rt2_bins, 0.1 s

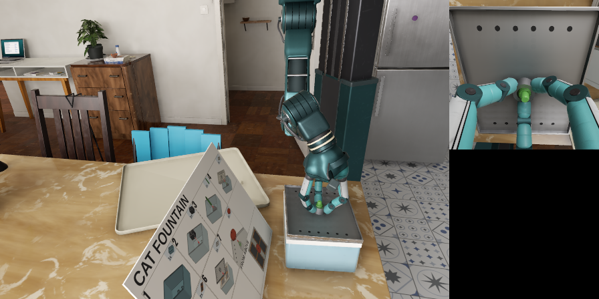R 252 466 120, 2 -2 -100, 59 -80 3, 20, tips 0 -18 152, 16 9 152, -16 9 151. Base. Camera 614 988 592, -22 -86 -46, -96 28 -6

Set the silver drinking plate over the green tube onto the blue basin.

0 128 128 127 130 129 128 246 128 128 128 128 128 128 128 128 128 128 128 128
